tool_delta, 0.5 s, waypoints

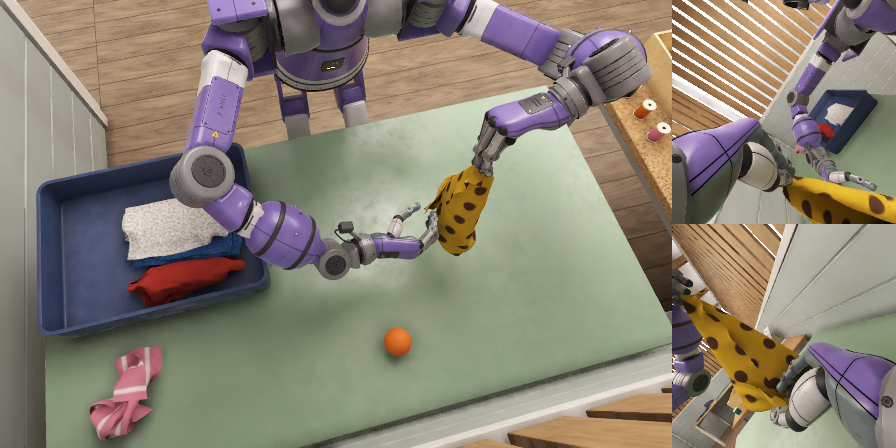R 189 865 368, 55 14 82, 83 0 -56, 21, tips 15 28 124, 21 65 126, 4 65 126, -12 66 122. L 247 649 370, -29 87 -40, 93 36 8, 0, tips 14 -44 124, 23 -51 126, 3 -48 126, -12 -47 121. Base. Camera 1040, 1 93 37, 100 -1 0

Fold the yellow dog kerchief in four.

R501498504500500500482t500508500i500489500m500489500r500490500 L500500500t505472486i496519491m502510495r500500500 B500500500
